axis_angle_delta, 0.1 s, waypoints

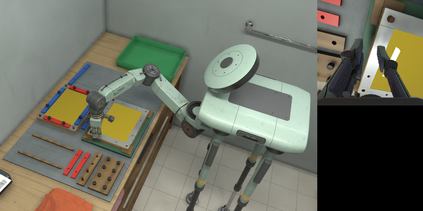R 684 197 104, 0 0 -100, 26 -97 0, 24. Base. Camera 139 1130 1457, 18 -67 -72, -93 -35 10

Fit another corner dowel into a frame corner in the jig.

position: -0.7 3.5 0.0; rotation: 0.56 -0.58 -0.60 0.4
base: 0.0 0.0 0.0
